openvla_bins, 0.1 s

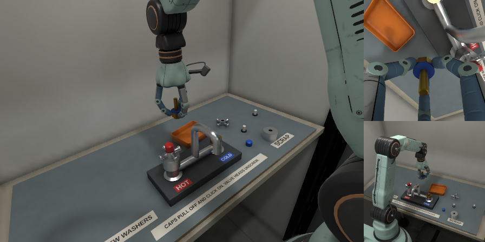R -16 -30 574, 8 86 51, -46 49 -74, 27, tips 0 -22 145, 19 10 145, -18 10 145. Base. Camera 456, -8 -86 -51

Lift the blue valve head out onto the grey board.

117 142 138 130 142 137 22 128 128 128 128 128 128 128 128 128 128 128 128
